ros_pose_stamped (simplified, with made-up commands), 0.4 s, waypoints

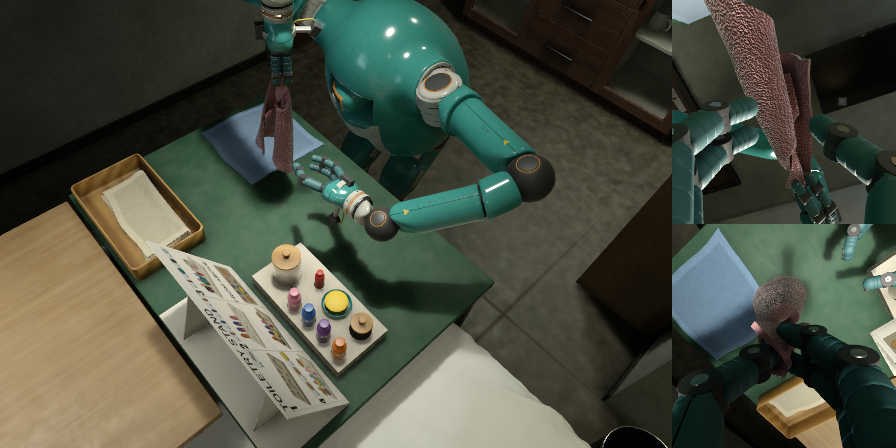R 400 22 357, 0 0 -100, 57 82 0, 0, tips 0 -7 146, 12 3 147, -12 3 146. L 429 139 200, 0 -100 -8, 92 -3 39, 36, tips 0 27 146, 12 -26 146, -12 -26 146. Base. Camera 942 719 1057, -43 -40 -81, -73 68 5
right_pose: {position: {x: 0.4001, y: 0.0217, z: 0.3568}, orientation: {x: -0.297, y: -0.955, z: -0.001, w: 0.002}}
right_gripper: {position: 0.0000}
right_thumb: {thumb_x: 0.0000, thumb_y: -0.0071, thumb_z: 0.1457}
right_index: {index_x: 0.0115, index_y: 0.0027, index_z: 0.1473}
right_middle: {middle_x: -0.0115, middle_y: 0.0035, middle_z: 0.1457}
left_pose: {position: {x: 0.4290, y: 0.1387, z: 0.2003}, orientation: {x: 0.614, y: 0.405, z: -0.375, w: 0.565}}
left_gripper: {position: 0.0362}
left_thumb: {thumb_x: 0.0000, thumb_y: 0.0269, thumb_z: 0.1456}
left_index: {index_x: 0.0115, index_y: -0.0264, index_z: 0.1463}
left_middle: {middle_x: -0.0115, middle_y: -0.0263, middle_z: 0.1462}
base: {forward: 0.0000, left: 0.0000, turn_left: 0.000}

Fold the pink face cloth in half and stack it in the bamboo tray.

right_pose: {position: {x: 0.4003, y: 0.0216, z: 0.3568}, orientation: {x: -0.297, y: -0.955, z: -0.001, w: 0.002}}
right_thumb: {thumb_x: 0.0000, thumb_y: 0.0156, thumb_z: 0.1328}
right_index: {index_x: 0.0115, index_y: -0.0156, index_z: 0.1368}
right_middle: {middle_x: -0.0115, middle_y: -0.0114, middle_z: 0.1378}
left_pose: {position: {x: 0.4437, y: 0.1278, z: 0.2045}, orientation: {x: 0.637, y: 0.398, z: -0.405, w: 0.521}}
left_gripper: {position: 0.0292}
left_thumb: {thumb_x: 0.0000, thumb_y: 0.0237, thumb_z: 0.1455}
left_index: {index_x: 0.0115, index_y: -0.0225, index_z: 0.1463}
left_middle: {middle_x: -0.0115, middle_y: -0.0228, middle_z: 0.1462}
